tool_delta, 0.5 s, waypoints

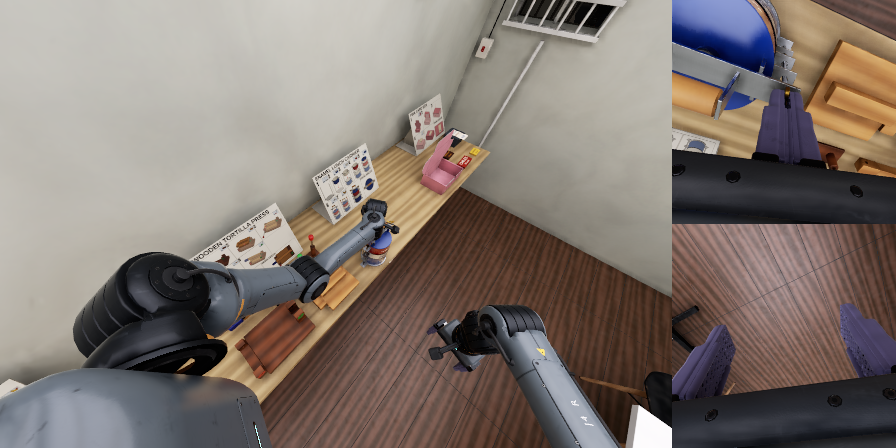R 315 734 91, 0 100 0, -50 0 87, 94. L 140 814 503, 0 100 0, -55 1 -83, 3. Base. Head 60 54. Camera 1048, 0 81 59, 100 0 0

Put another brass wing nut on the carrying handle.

R500500500 L500500502500500608497 B500500500 E500500
